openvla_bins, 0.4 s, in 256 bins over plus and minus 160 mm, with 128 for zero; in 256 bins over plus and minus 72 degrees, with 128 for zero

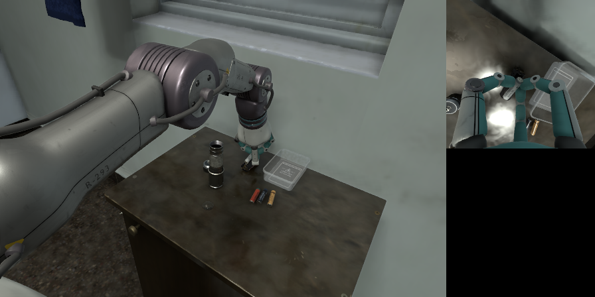R 81 16 722, 14 61 78, 82 37 -44, 6, tips 0 -16 111, 5 3 111, -7 4 108. Camera 1060, 2 -81 -58

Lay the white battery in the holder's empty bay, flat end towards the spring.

126 131 128 127 128 128 0 128 128 128 128 128 128 128 128 128
